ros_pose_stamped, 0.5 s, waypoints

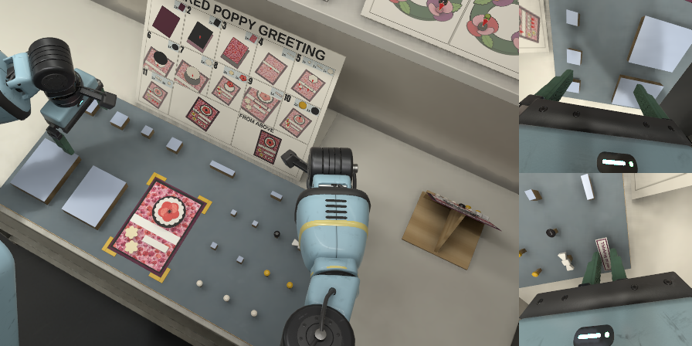R 624 -275 42, 0 -1 -100, 100 0 0, 17. L 543 220 101, 0 0 -100, -100 0 0, 110. Base. Camera 211 -362 1107, 37 20 -91, 48 -88 0
right_pose: {position: {x: 0.6238, y: -0.2749, z: 0.0417}, orientation: {x: 0.706, y: 0.708, z: -0.003, w: 0.003}}
right_gripper: {position: 0.0174}
left_pose: {position: {x: 0.5427, y: 0.2205, z: 0.1010}, orientation: {x: 0.706, y: -0.709, z: -0.001, w: 0.002}}
left_gripper: {position: 0.1100}
base: {forward: 0.0000, left: 0.0000, turn_left: 0.000}

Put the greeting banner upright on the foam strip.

right_pose: {position: {x: 0.5079, y: -0.1284, z: 0.0498}, orientation: {x: 0.706, y: 0.708, z: -0.001, w: 0.001}}
right_gripper: {position: 0.0147}
left_pose: {position: {x: 0.5426, y: 0.2205, z: 0.1005}, orientation: {x: 0.706, y: -0.708, z: -0.001, w: 0.002}}
base: {forward: 0.0001, left: 0.0000, turn_left: 0.000}
